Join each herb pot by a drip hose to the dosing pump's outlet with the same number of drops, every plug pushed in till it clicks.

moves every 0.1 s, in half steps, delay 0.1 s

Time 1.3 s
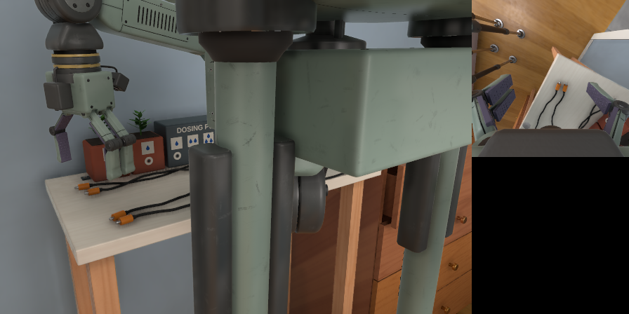C517 R447545385499600503414498552120e512507442

hold
B500498500
B501492500
B502483500
B504475500
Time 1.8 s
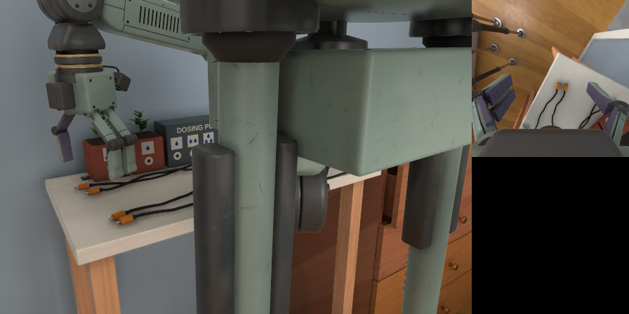C517 R449545387500600503414498552120e515506444

B505468500
B505463500
B505460500
B505461500
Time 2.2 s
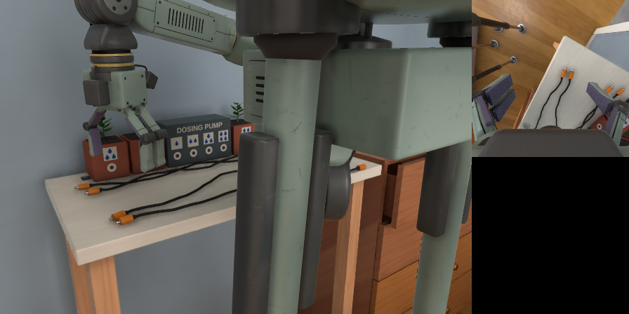C517 R458545395500600503414498552120e522506451

B505462501
B505465501
B505468500
B504475500
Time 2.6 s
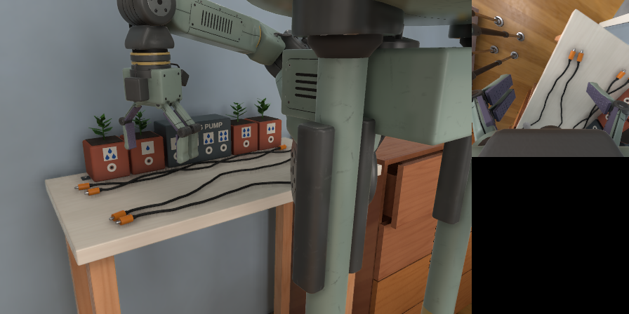C517 R471545406499600503414498552120e537507463

B502483500
B501492500
hold
hold
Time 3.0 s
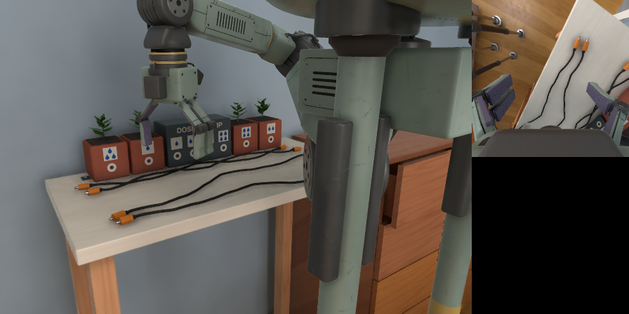C517 R475545409499600503414498552120e540507466

hold
hold
hold
R501500507501506501500
R505500514503514503500
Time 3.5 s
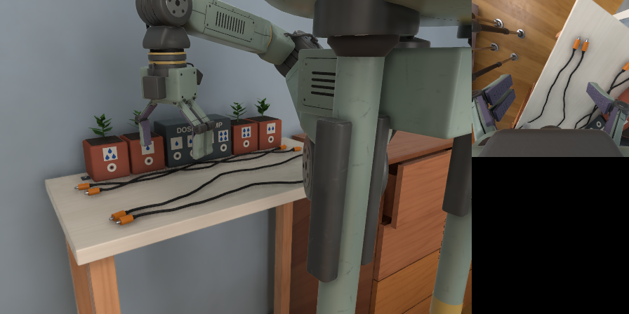C517 R475545409499600503414498552120e540507466

R509498522503522503500
R510498529504526504500
R513498537505534506500
R514498541507538507500
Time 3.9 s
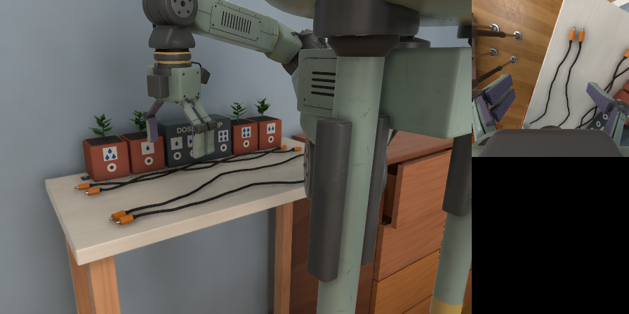C517 R476545413498600505422495563120e545506466

R514498541505540509500e556488489
R514498541505540509500
R516498543505540509500
R516498543507538510500
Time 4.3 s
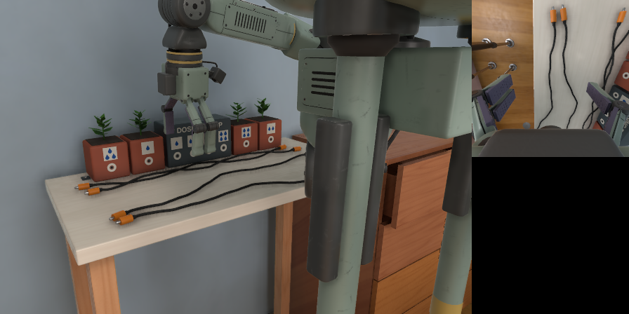C517 R479544422494599510443488581120e556504464

R514498541505538511500
R514496541505538511500
R516496543502540511500e549494482
R516498543502540511500
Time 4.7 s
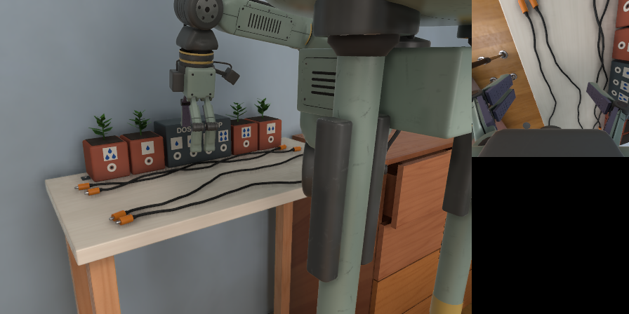C517 R482544432490598516472481594120e569504461

R516498543504540513500
R516498543504538513500
R516496543504538513500
R516498543502538514500
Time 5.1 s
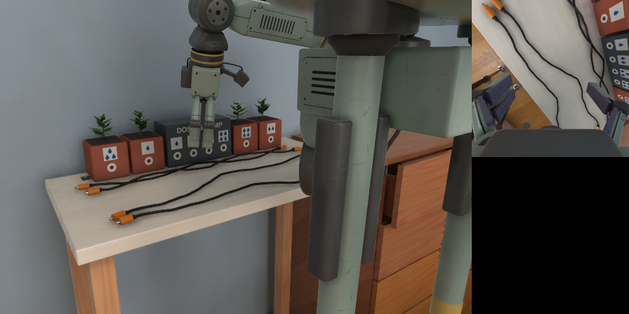C517 R485543439487597521497478598120e576504458

R514498541502538514500e540500479
R514498541501538516500e540502479
R514496541501538516500e533512488
R516498543501538516500e524534505
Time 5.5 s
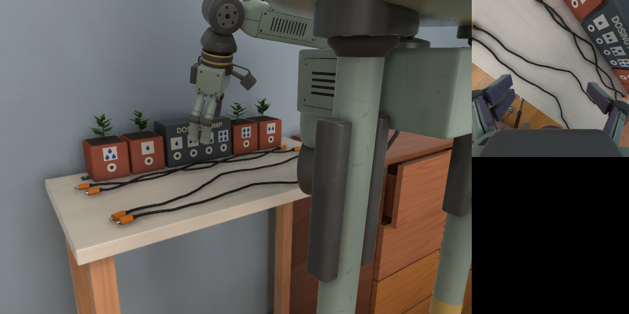C517 R488543449483595527529479593120e585505454

R516498543501538516500e524534505
R516498543501536518500e527522494
R514496541501536518500
R516498540499536517500
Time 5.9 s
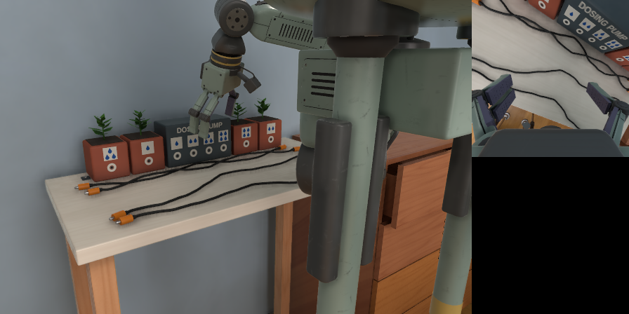C517 R491542457480593531552483584120e589510454

R514498541498536518500
R514498541499536520500
R514498539499532517500
R512498530500526514500
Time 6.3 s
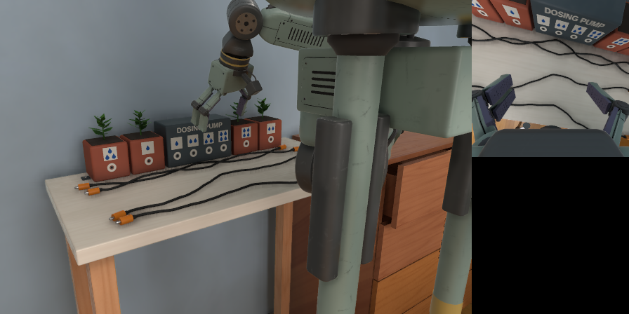C517 R494542466476590536574493567120e595512452

R508498523500520511500
R507498516500514508500
Re509498492
hold
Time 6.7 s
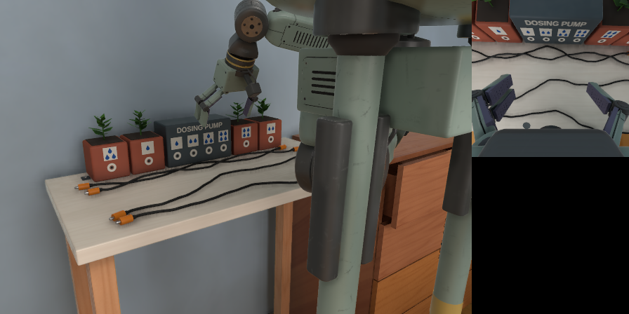C517 R496542471474588539584500555120e599514449

hold
hold
R510504502497506500460
R524506502494512500460
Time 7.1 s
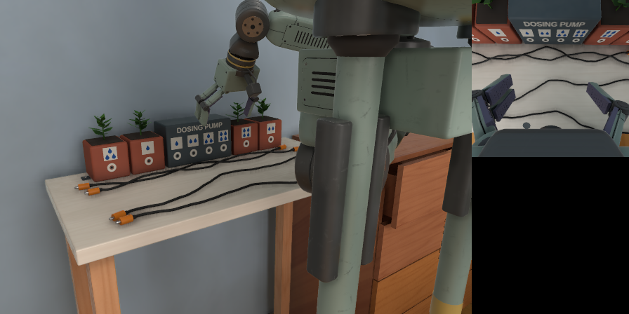C517 R497542471475589539584500554120e599513449

R539510504492518500460
R549514506489524500460
R562518508489530500460
R570520508492536500460e542506460
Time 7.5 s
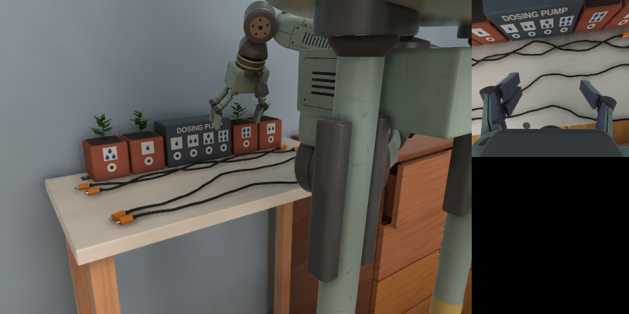C517 R505544472480591537591503542097e603515446

R575520507496538501460e545504452
R578522507496538501460e545508449
R576522508497538503460e541512450
R578522510500540503464e541514448
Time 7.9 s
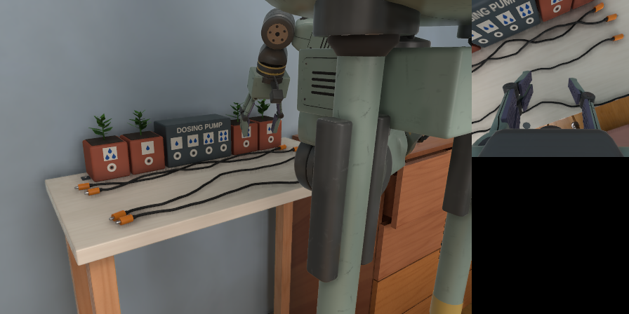C517 R522549474490592538599506513056e614517435

R575518509500538503500e538512447
R576518508500538503500
R576516508500538506500
R576516508500538506500
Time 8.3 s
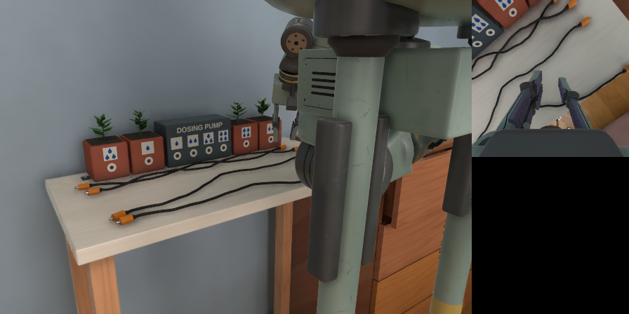C517 R536552475497592539599509489029e620520426

R579516508500538506500
R576516508498538504500e526512446
R575514507497538506500e522508447
R578512507496538507500
